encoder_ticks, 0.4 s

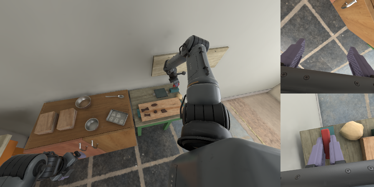R joints -25 102 -48 74 -42 10 53, 51 -810 105, -41 -24 -88, -50 87 0, 15. L joints 91 10 -107 79 -70 3 -39, 520 18 177, 3 -6 -100, -32 -95 4, 94. Torso joints 483. Base. Head -72 53. Camera 183 -71 828, 19 -58 -80, -95 -31 0
1762,3209,1503,2889,1565,2165,2646,15,3078,2160,834,2947,1248,2085,1607,94,483,0,0,2048,1228,2648

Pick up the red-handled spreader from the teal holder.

1767,3223,1490,2898,1571,2173,2652,0,3078,2160,834,2947,1249,2085,1607,94,483,0,0,2048,1229,2648
